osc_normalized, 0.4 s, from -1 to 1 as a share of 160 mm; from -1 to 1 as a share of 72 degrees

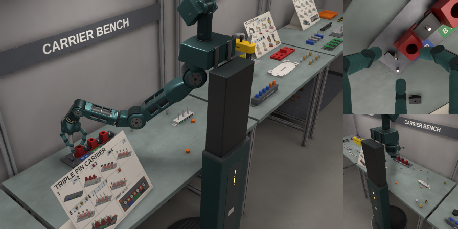R 516 394 85, 0 0 -100, -95 -30 0, 63, tips 0 -40 153, 34 20 153, -34 20 152. Base. Camera -857 1192 1174, 57 -64 -52, -75 -66 -1

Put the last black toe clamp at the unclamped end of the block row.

[-0.081, 0.056, 0.018, -0.013, 0.023, -0.241, 0.15, 0.000, 0.000, 0.000, 0.000, 0.000, 0.000, 0.000, 0.000, 0.000, 0.000, 0.000, 0.000]
